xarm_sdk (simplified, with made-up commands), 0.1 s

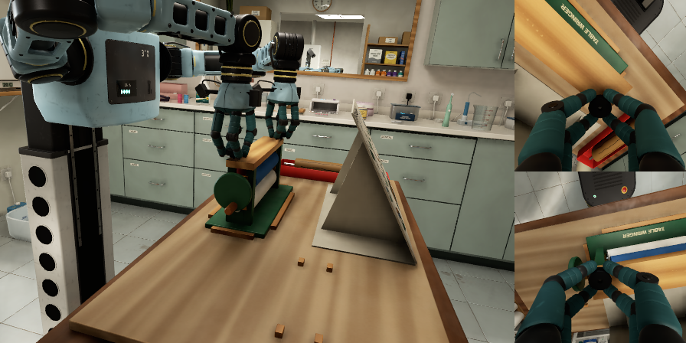R 437 -130 181, 1 0 -100, 17 99 0, 7, tips 19 -12 130, 19 11 130, -19 11 130, -19 -12 130. L 476 131 182, 0 0 -100, -68 73 0, 9, tips 19 12 131, 19 -13 131, -19 -10 130, -19 11 130. Base. Camera 666 -779 340, -25 93 -28, 96 28 6
right.set_servo_cartesian([437.1, -129.7, 181.4, 180.0, 0.5, 170.3])
right.set_gripper_position(54)
right.move_thumb(18.7, -11.8, 130.2)
right.move_index(18.6, 11.4, 129.8)
right.move_middle(-18.6, 11.3, 130.4)
right.move_ring(-18.6, -11.5, 129.9)
left.set_servo_cartesian([475.7, 131.2, 181.7, 180.0, -0.1, -136.9])
left.set_gripper_position(66)
left.move_thumb(19.0, 11.8, 130.6)
left.move_index(18.6, -13.1, 130.7)
left.move_middle(-18.6, -10.1, 130.2)
left.move_ring(-18.6, 10.7, 130.5)
base.move(0.0, 0.0, 0.0)

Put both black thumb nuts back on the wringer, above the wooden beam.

right.set_servo_cartesian([436.2, -129.6, 180.0, 180.0, 0.4, 169.7])
right.set_gripper_position(131)
right.move_thumb(18.6, -18.4, 130.7)
right.move_index(18.6, 17.4, 130.3)
right.move_middle(-18.6, 17.4, 130.4)
right.move_ring(-18.6, -18.2, 130.4)
left.set_servo_cartesian([475.1, 131.1, 179.3, 179.9, -0.2, -138.2])
left.set_gripper_position(143)
left.move_thumb(19.0, 18.4, 130.6)
left.move_index(18.6, -18.7, 130.7)
left.move_middle(-18.6, -17.1, 130.2)
left.move_ring(-18.6, 17.7, 130.5)
base.move(-0.1, 0.0, 0.0)
